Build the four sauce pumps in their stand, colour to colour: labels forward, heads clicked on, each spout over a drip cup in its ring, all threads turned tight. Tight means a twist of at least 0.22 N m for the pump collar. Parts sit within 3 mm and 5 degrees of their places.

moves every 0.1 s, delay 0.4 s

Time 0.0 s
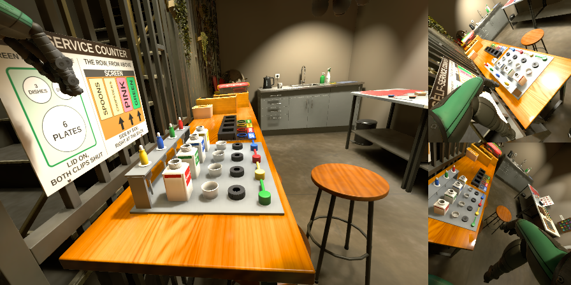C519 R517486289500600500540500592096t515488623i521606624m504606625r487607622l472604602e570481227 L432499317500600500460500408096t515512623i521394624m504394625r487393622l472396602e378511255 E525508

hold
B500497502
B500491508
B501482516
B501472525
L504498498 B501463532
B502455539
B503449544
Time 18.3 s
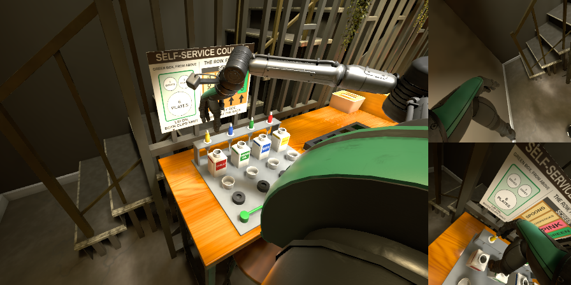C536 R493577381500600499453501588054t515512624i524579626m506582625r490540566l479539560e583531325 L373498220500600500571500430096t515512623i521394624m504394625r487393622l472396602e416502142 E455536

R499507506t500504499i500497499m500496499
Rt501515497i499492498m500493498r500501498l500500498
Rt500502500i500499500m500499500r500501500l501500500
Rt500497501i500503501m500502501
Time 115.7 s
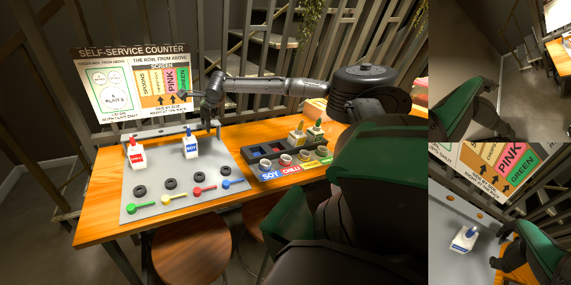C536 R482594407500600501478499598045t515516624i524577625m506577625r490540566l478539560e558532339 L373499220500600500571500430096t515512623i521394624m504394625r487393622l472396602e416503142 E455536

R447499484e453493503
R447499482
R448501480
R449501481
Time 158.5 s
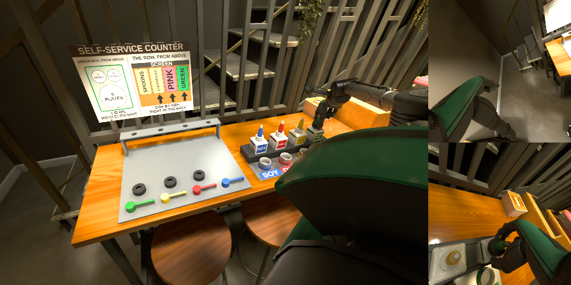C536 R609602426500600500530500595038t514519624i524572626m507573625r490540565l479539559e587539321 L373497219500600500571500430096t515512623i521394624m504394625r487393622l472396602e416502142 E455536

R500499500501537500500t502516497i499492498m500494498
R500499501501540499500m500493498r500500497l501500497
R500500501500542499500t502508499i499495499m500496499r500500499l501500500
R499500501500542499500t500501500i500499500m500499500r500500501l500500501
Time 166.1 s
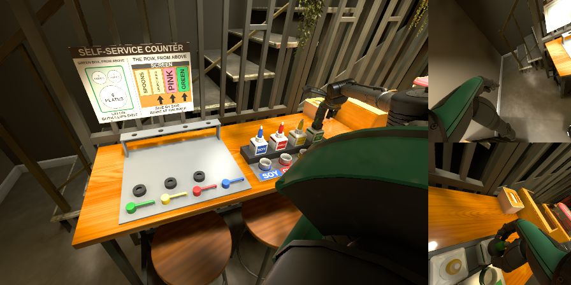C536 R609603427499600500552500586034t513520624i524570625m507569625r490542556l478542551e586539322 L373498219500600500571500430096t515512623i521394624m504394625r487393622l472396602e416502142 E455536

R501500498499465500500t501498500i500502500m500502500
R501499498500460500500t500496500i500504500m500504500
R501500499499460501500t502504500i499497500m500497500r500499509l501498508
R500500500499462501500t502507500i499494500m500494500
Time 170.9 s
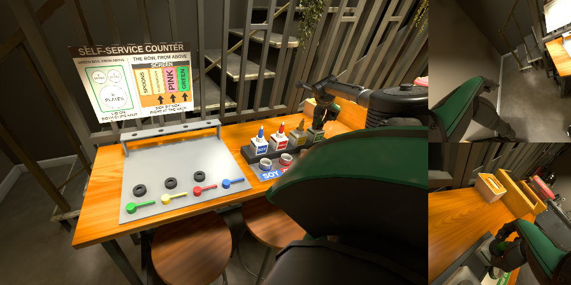C536 R609603426500600500577500564038t514519624i523572626m506574625r490540564l479539558e581540326 L373498219501600500571499430096t515512623i521394624m504394625r487393622l472396602e417502141 E455536

R499500501500465501500m500494500
R499500501501483500500t501501500i500498500m500499500
R499499501501510500500t501507499i500495499m500497499r500500499
R500500499500528500500t501513497i500493498m500496498r500500497l501500498
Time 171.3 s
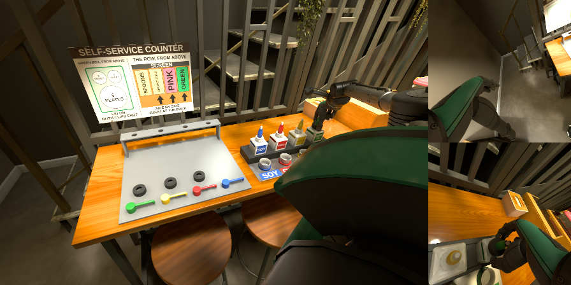C536 R609603426500600500529500596039t514519624i524572626m506574626r490540565l478539559e586539322 L373498219500600500571500430096t515512623i521394624m504394625r487393622l472396602e416502142 E455536

R500500500501536500500t501517497i499492498m500494498
R500499501501539499500t502516497r500500497l501500497
R500499501501541499500t501509499i499495499m500496499r500500499l500500499
R500499501501542499500t501501500i500499500m500499500r500500501l500500501
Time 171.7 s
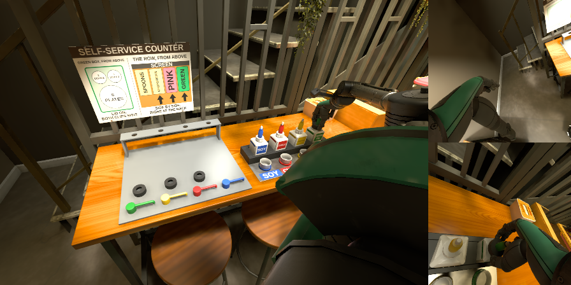C536 R609603426500600500527500596036t514520624i524570626m506571625r490540565l479539559e586539321 L373498219500600500571500430096t515512623i521394624m504394625r487393622l472396602e416502142 E455536

R500500501500529499500t501499500i500501500m500501500r500500502
R500500500500498500500t501498500i500502500m500502500
R500499499499471500500t501498500i500503500m500502500
R501499498499460500500t500497500i500503500m500503500
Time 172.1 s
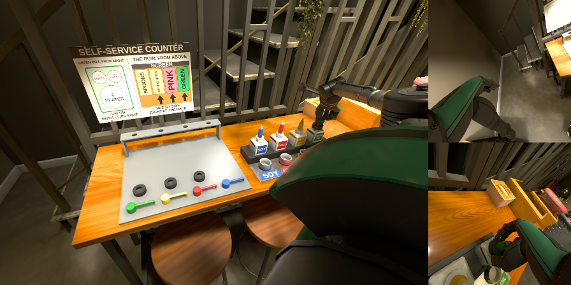C536 R609603426500600501571499571035t513520624i524570626m507572625r490540563l479539557e584539324 L373498219500600500571500430096t515512623i521394624m504394625r487393622l472396602e417502142 E455536

R501500499499459501500t500496500i500506500m500504500l500500501
R500500500500461501500t501506500i500494500m500494500r500500502l500500502
R500499501500464501500t501507500i500494500m500494500
R500499501500470500500i499494500m500494500
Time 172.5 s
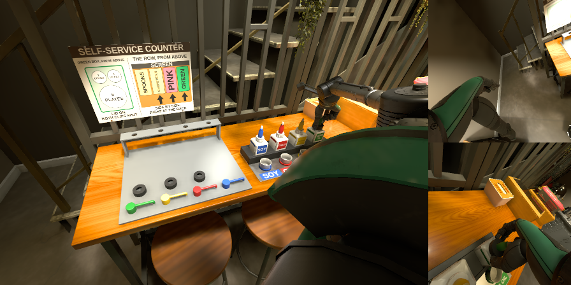C536 R609603426501600500563500578040t514518624i524573626m507574626r490540564l479539558e584539324 L373498219501600500571500430096t515512623i521394624m504394625r487393622l472396602e417502142 E455536

R499499500501493500500t500503499m500498499
R500500500501518500500t500509498i499495498m499497498r500501498l500500499
R500500499501533500500t501515497i499493498m499495498r500500497l500500497e506498494 Le500500500
R500499500501538500500t502517497i499493498m500493498l501500497
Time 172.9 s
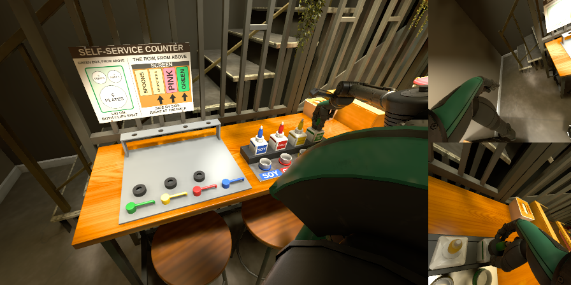C536 R609603426500600500513500599037t515519625i524571626m507572626r490540566l479539560e586539322 L373498219501600500571500430096t515512623i521394624m504394625r487393622l472396602e417502142 E455536

R500499501501540499500t502514498m500494499r500500498
R500499501500541499500t501506499i500497499m500497499r500501500l500500501
R500499501500541499500t500499500i500501500m499500500r500500501
R500500500500518500500t500498500m500501500
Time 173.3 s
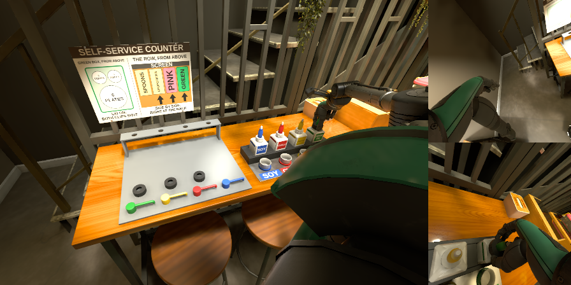C536 R608603426500600500539500592035t514520624i524570625m506571625r490540564l479540558e587539321 L373498219500600500571500430096t515512623i521394624m504394625r487393622l472396602e416502142 E455536

R500500500500484500500t501498500i500502500m500502500r500500501l500500501
R501499499500464500500t501498500i500503500m500503500
R501499498500460500500t500496500i500504500m500504500
R500500499499460501500t501504500i500498500m500497500r500500501l500500501
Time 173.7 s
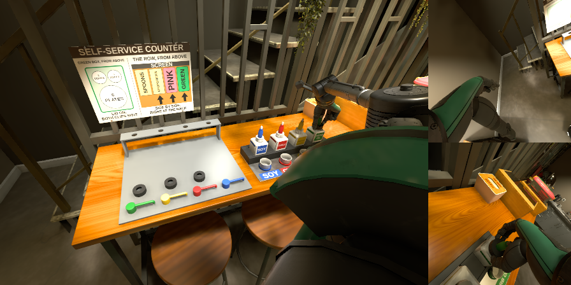C536 R609603426500600501581500559038t513518624i524571625m506572626r491540564l479539558e580540327 L373498219501600500571500430096t515512623i521394624m504394625r487393622l472396602e417502142 E455536

R499501500499462501500t501506500i500495500m500494500
R499500501500464501500
R500499501501472500500t501500500i500501500
R500499501501485500500t500506499i500498499m500498499
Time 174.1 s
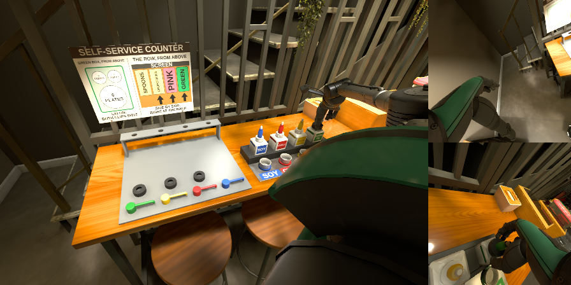C536 R608603426500600500545500589044t514516624i524575625m506576626r491540565l479539559e586538322 L373498219500600500571500430096t515512623i521394624m504394625r487393622l472396602e416502142 E455536

R500499500t500512498i499495499m500496498r499500498l501500498
Rt500517497i499493499m500494498r500500497
Rt500515497r500500497l501500497
R500500500500506500500i499492499m500493498r500500497
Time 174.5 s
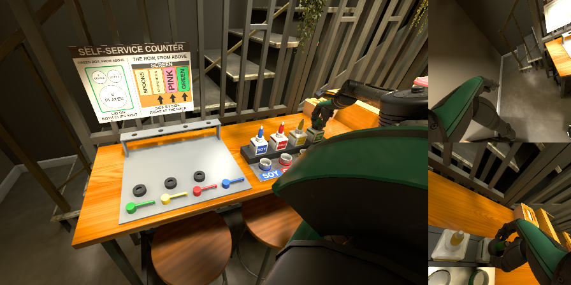C536 R609603426500600501502499600037t516519625i524572625m506570626r491540566l478539560e584540323 L373498219501600500571500430096t515512623i521394624m504394625r487393622l472396602e417502142 E455536

R500500500500520500500t499514497r500500497l501500498
R499500500500530500500t500514497r500500497l500500498
R500500500500535499500
R500500500501539499500t503514497r500500497l500500498
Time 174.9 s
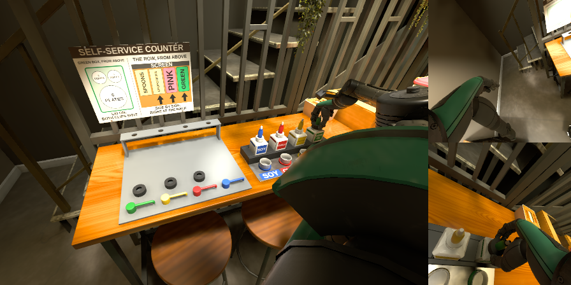C536 R609603426500600501503499600034t515521624i524572625m506571626r490540562l479539557e584540324 L373498219501600500571500430096t515512623i521394624m504394625r487393622l472396602e416502142 E455536

R500499501501541499500t502510498i500495499m500494498r500500498
R500499501500541500500t501503500i500499500m500498500r500500501l501500500
R500500500500534500500t499500500i500501500m500501500l500500501
R500500499500505499500t500499500i499502500m500502500
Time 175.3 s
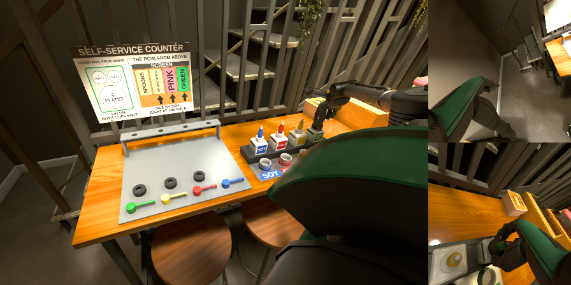C536 R609603426500600500544500590034t513521624i524571626m506571626r490540560l479540555e586538322 L373498219500600500571500430096t515512623i521394624m504394625r487393622l472396602e416502142 E455536

R500500499499475500500t500499500i500502500m500502500l500500501
R501500499499461500500t501498500i500503500m500502500e519495483 Le500500500
R500500499500459501500t501495500i500506500m500506500r500500501l500500501
R500500499500461501500t502506500i500494500m500494500r499500506l500499505
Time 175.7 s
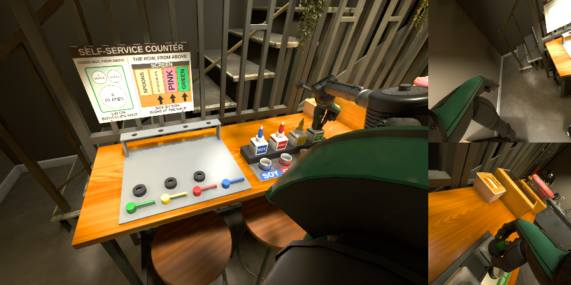C536 R609603426501600501579499561038t512519624i524572626m506572626r491540560l479540554e581540326 L373498219501600500571500430096t515512623i521394624m504394625r487393622l472396602e417502141 E455536

R501500500499463500500t502506500i500494499m500494499
R499500501500467501500i500494499
R499499501501489501500
R499499500501515500500t500509498i499496499m500497499r500501499l501501499
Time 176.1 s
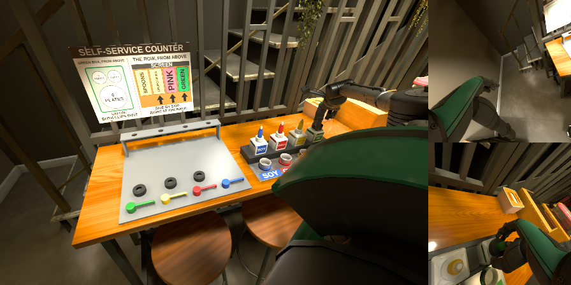C536 R608603427500600500540500592045t513516624i524576626m506576626r491540561l479539555e586539322 L373498219500600500571500430096t515512623i521394624m504394625r487393622l472396602e416502142 E455536

R500499500500530499500t501515497i499493499m500494498r500500497l501500497
R500499500500536499500t502516497i499492499m500493498l501500497
R499499501501539499500r500500497l501500497
R500500501501541499500t501507499i499496499m500496499r500501500l500501500
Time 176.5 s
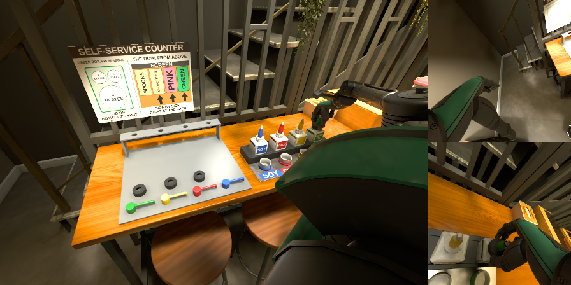C536 R609603426499600500513500599036t515520625i524571625m506571625r490540566l478539560e585540323 L373498219501600500571500430096t515512623i521394624m504394625r487393622l472396602e417502142 E455536

R500500501501542499500t500499500i500500499m499500500r500500502l500500502
Rt500499500i500501500m500501500r500500502l500500502
R500499500500491500500t501499500i500502500m500502500
R501499499499467500500t501498500i500503500m500503500
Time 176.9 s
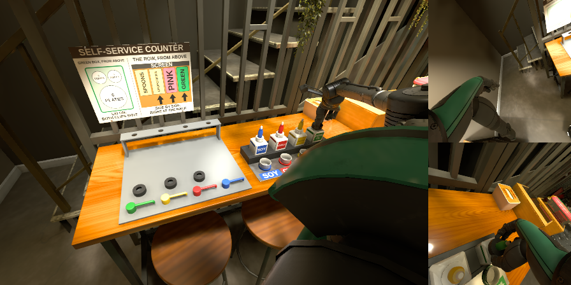C536 R609603426500600501561499579034t514521624i524571626m506571625r490540562l479539556e585539323 L373498219500600500571500430096t515512623i521394624m504394625r487393622l472396602e416502142 E455536

R501500498499460500500t500497500i500503500m500503500
R500500499499460501500t501502500i500499500m500499500r500500502l500500501
R500500500500461501500t501506500i500495500m500494500
R500500501500464501500
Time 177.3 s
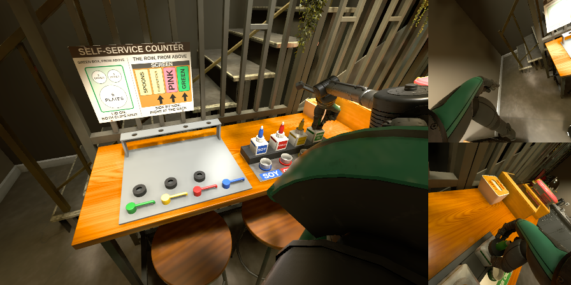C536 R609603426500600501572499570039t514519624i524573625m506573626r490540564l479539558e582540326 L373498219501600500571499430096t515512623i521394624m504394625r487393622l472396602e417502141 E455536

R500499501500474500500t501501500i500495500m500499500
R500499500501499500500t500505499i499499500m500498499
R500500499501522500500t500511498i499497499m500495498r500500498l501500498
R500499499500534500500t501517496i499495498m500493497r500500497
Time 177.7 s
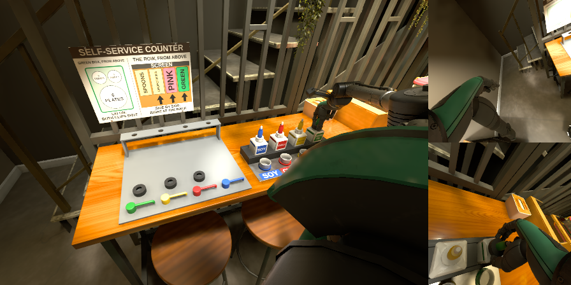C536 R609604426500600500522500598037t515520625i524572625m506572626r490540566l478539559e586538322 L373498219500600500571500430096t515512623i521394624m504394625r487393622l472396602e416502142 E455536

R500499501500538499500t502516497i499494499r500500497l501500497
R500499501501540499500t502512498m500493498
R500499501501541499500t500504500i500498500m500497500r500500501l500500501
R500500501501538500500t500499500i500501500m500500501
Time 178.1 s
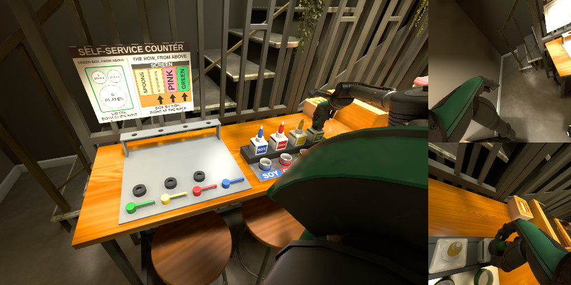C536 R609603426499600500535500594035t514521624i524571625m506571626r490540564l479539558e586538322 L373498219500600500571500430096t515512623i521394624m504394625r487393622l472396602e416502142 E455536

R500500500500512500500t500499500m500501500
R499500500499479500500t501498500i500502500m500502500
R501500499499463500500t501498500i500503500m500503499e519494483 Le500500500
R501499498500460501500t500495500i500505500m500506500
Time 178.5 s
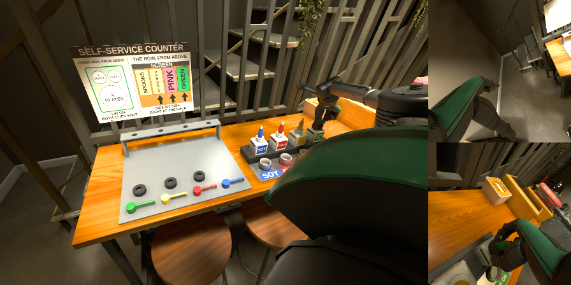C536 R609603426500600501580499560036t513520624i524571626m506572626r490540564l479539558e581540327 L373498219500600500571500430096t515512623i521394624m504394625r487393622l472396602e417502142 E455536

R500500499500460501500t501505500i500495500m501495499r500500502l500500501
R500500500500462500500i500494500m501494500
R499500501500465501500l500500501
R499499501500483501500t500502500i499498500m500499500
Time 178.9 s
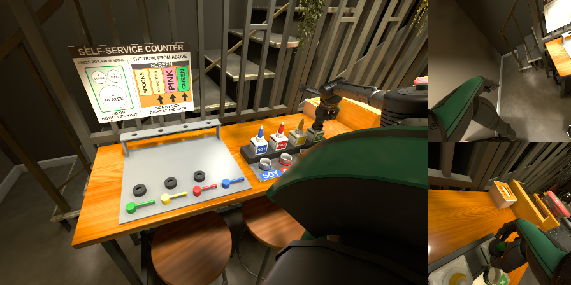C536 R609603427500600500556500583041t514518624i524574626m506574626r490540565l479539558e584539324 L373498219501600500571500430096t515512623i521394624m504394625r487393622l472396602e417502142 E455536

R499499501500509500500t500508499i499496499m500497499r500501499l500500499
R500500499500527499500t500514497i499494498m500495498r500500497l501500497
R500500499501535499500t501516496i499493498m500493497
R500499500501539499500t503517496i499492498m499492497r500500497l501501497
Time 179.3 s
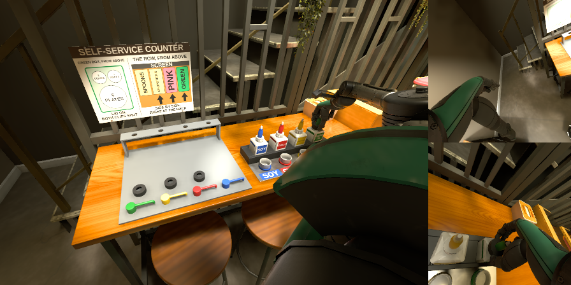C536 R609603426499600500508500600037t515520625i524571626m507572626r490540566l478539559e585540323 L373498219501600500571500430096t515512623i521394624m504394625r487393622l472396602e417502142 E455536

R500499502501540500500t502510498i499495499m500494498r500500499l500500499
R500499502501541500500t500502500i500499500m500499500r500500501l500500501
R500500500500532499500t500499500i500501500m500501500r500500502
R500500500500502499500t500498500i500502500m500502500
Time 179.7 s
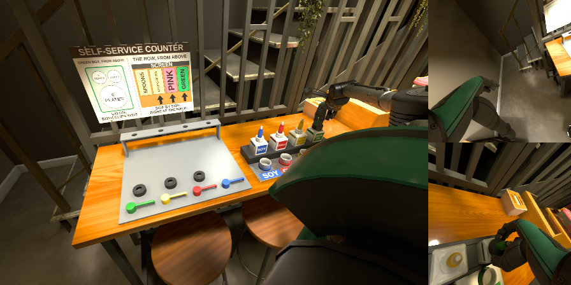C536 R609604426500600500545500589034t514521624i524571625m507572625r490540564l479539557e586538322 L373498219500600500571500430096t515512623i521394624m504394625r487393622l472396602e416502142 E455536

R500499500500473500500t501498500i500502500m500502500
R501499498500461501500t500498500i500503500m500503500
R500500498499459501500t500496500i500505500m500505500l500500501
R500500499499461501500t502506500i500495500m500495500r500500502l500500502
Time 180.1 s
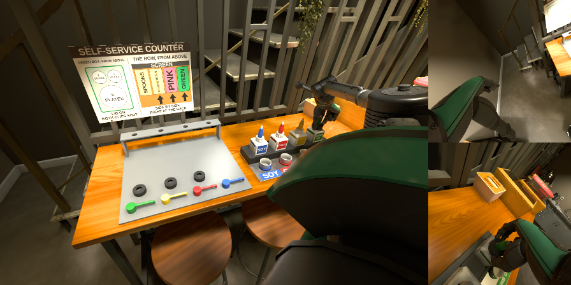C536 R609604426501600501578499562038t513519624i524572625m506573625r490540564l479539557e581540326 L373498219501600500571500430096t515512623i521394624m504394625r487393622l472396602e417502141 E455536

R500500501500463501500t502506500i500495500m500495500
R500499501501468500500i500495500m500495500
R500499501501491500500t500502500i499499500
R500500500500516500500t499508498i499497499m500497498r500500498l500500499
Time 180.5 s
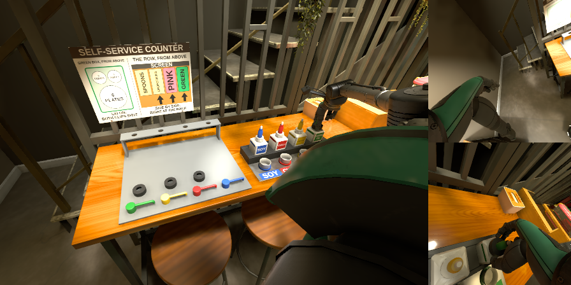C536 R608604426500600500538500592044t513517624i524576625m506577625r490540565l479539558e586538322 L373498219500600500571500430096t515512623i521394624m504394625r487393622l472396602e416502142 E455536

R500500500500530500500t500514497i499494499m500495498r500500497l500500497
R500499500501536499500t501515497i499493499m500493498l501500497
R501499500501539499500t502515497r500500497
R500499501501541499500t501507499i500497499m500496499r500500499
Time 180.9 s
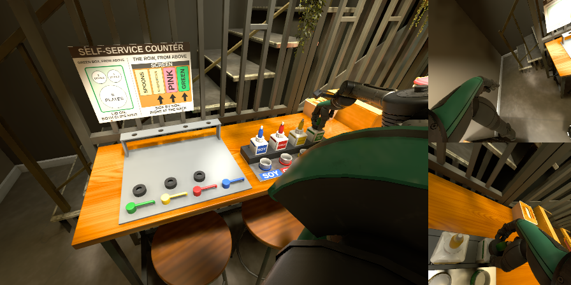C536 R609604426500600500513500599037t515520625i524571626m506572626r490540566l479539559e585539323 L373498219501600500571500430096t515512623i521394624m504394625r487393622l472396602e417502142 E455536

R500499501501542500500t500499500i500500499m500500499r500500501l499500501
R500499501500524500500t500499500i500501500m500501500r500500502
R500500500500491500500t500498500i500502500m500502500
R501500499500467500500t501498500i500503500m500502500l500500501
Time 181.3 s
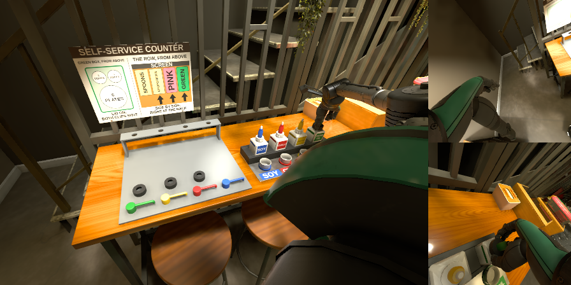C536 R609604426500600501561500579034t514522624i524570626m507572625r490540563l479539556e585538323 L373498219500600500571500430096t515512623i521394624m504394625r487393622l472396602e416502142 E455536

R501499498499460500500t500497500i500503500m500503500e518495484 Le500499500
R500499499499460501500t501500500i500499500m500499500r500500502l501500502
R499500500500460501500i500495500m500495500
R501501500500463500500
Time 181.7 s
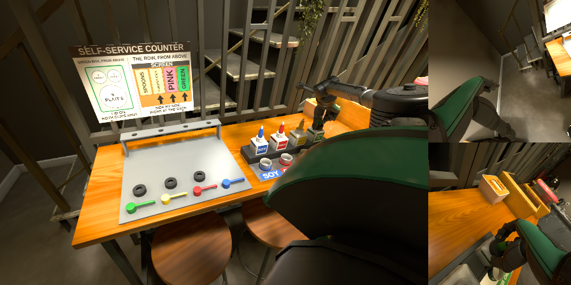C536 R609604426500600501571499570039t514519624i524572625m507574625r490540564l478539557e582540326 L373498219501600500571499430096t515512623i521394624m504394625r487393622l472396602e417502141 E455536

R500500501500470500500i500495500m500495500
R499498501501483500500i499500500m500495500
R500498500501494500500i500499500m500499500
Rt500508499i499497499m500498499r500500499
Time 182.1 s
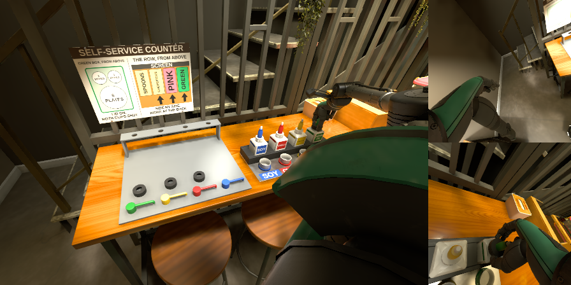C536 R609604426500600500521500598038t515518624i524571625m507572625r490540566l479539559e586539322 L373498219500600500571500430096t515512623i521394624m504394625r487393622l472396602e416502142 E455536

Rt500513498i499494499m500497498r500500497l500500497
R500500500500503500500t500513498m499495498
R500500500500512500500t501518497i499491498m499492497r500500497
R499500500500520500500t502523495i499488497m500489496r500500497l501501498
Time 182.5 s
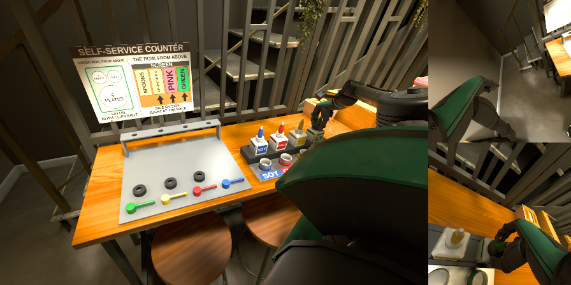C536 R609604427500600501500499600037t516518624i524570625m507570626r490540566l479539559e584540324 L373498219501600500571500430096t515512623i521394624m504394625r487393622l472396602e417502142 E455536

R500499500500523500500t502524494i499487497m500488496l501501498
R500499500500523500500t503526493i498485496m500486495r500500497l501501498
R500499500501524500500t503528492i498485496r500500497l500500498
R500499500501524500500m499486495l500500498
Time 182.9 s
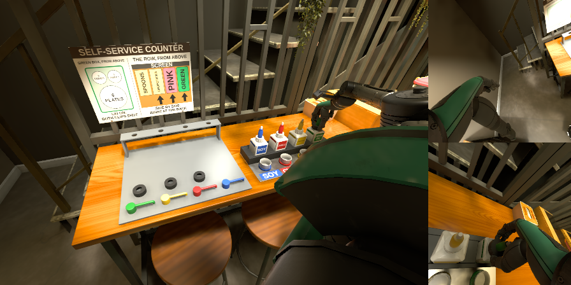C536 R609604426500600500512500599034t515520624i524570625m506570625r491540563l479540556e585540323 L373498219501600500571500430096t515512623i521394624m504394625r487393622l472396602e417502142 E455536

R500499500500524499500t503529492i498485496m499485495r499501498l500500498
R500499501500523499500t504530491i497484495r499501498
R500499500500524500500t504532490i497483495m500484494l500501499
R499500500501524500500t505534488i497482494m500483493r500501499l500501499
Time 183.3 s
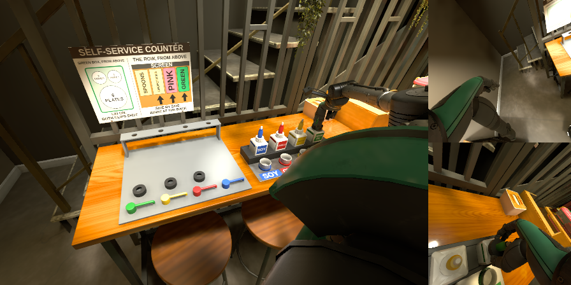C536 R609604426500600501548499587033t514520624i525569625m506569625r491540559l479540553e586538322 L373498219500600500571500430096t515512623i521394624m504394625r487393622l472396602e417502142 E455536

R500500500500523500500
R500499500500523500500r500501499
R500499500500524500500r500501499
R499500500500521499500
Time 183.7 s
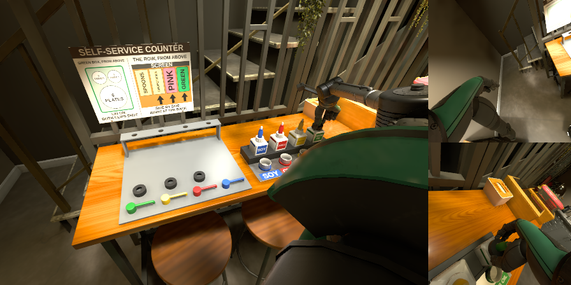C536 R609604426500600501576499565033t514521624i524569625m506569625r490541557l479541552e582540326 L373498219500600500571500430096t515512623i521394624m504394625r487393622l472396602e417502142 E455536

R499500500500512499500
hold
hold
hold
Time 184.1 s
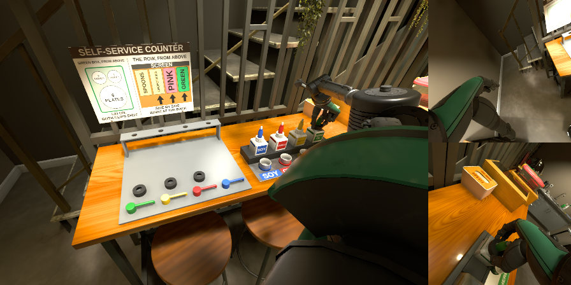C536 R609604426500600501592500540033t515521624i524569625m506569625r490542556l478542551e575542331 L373498219500600500571500430096t515512623i521394624m504394625r487393622l472396602e416502142 E455536

hold
Rt502523494i498488497m500489496r500501500
Rt500505499i500497499m500497499r500501500
Rt500499500i500501500m500501500r500499500
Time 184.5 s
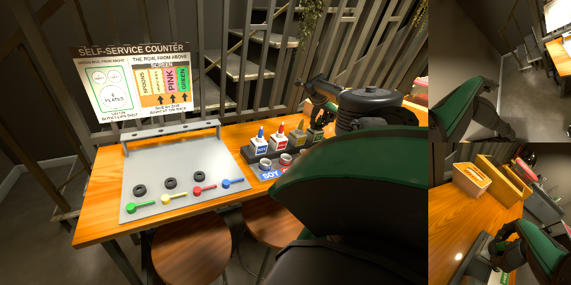C536 R609604426501600501594499534033t515521624i524569625m506569625r490542556l478542551e571544333 L373498219500600500571500430096t515512623i521394624m504394625r487393622l472396602e417502142 E455536

Rt500499500i500501500m500501500r500499500
Rt500499500i500502500m500502500
Rt500499500i500502500m500502500
Rt500495500i500507500m500507500r500499502l500499501
Rt500496500l500499504
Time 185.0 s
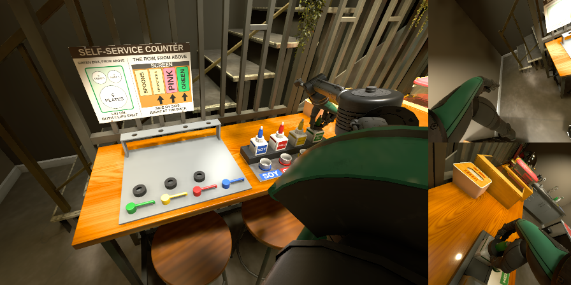C536 R609604426501600501594499534036t515519624i524570625m506570625r490542556l478542551e571544333 L373498219501600500571500430096t515512623i521394624m504394625r487393622l472396602e417502142 E455536

Rt500499500r500499506l500499503
Ri499501500l501499505
R500500500500496500500
R500500500500484500500t500501500r500500502l500499504
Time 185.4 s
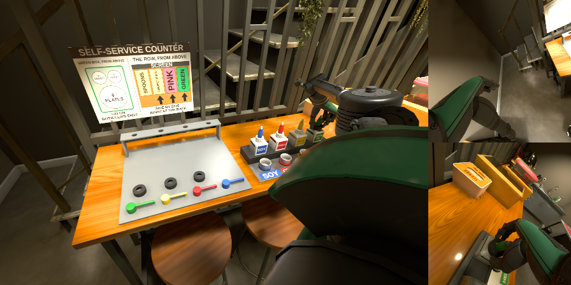C536 R609604426501600501594499534042t515516624i524573626m506574626r490541557l478541551e571544333 L373498219501600500571500430096t515512623i521394624m504394625r487393622l472396602e417502142 E455536

R500499500500471501500r500500502l500500502
R501499499499460501500r500500502l500500502
R500499499499454501500r500500502
R500499499500456501500
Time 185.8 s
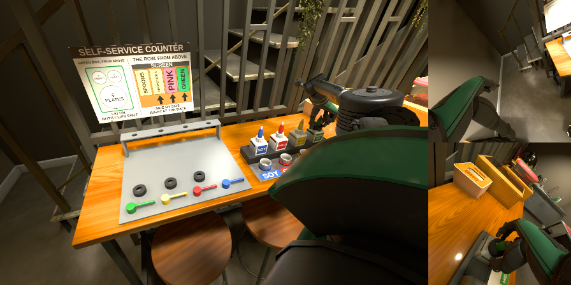C536 R609604427501600501593499536047t515515624i524578626m506578626r490540563l479540557e572543333 L373498219501600500571500430096t515512623i521394624m504394625r487393622l472396602e417502142 E455536

R499499500501461501500
R500500501500464501500t500505500i500495500m500495500
R501500501500466501500
R500499501501474500500t500505500i500494500m500494500
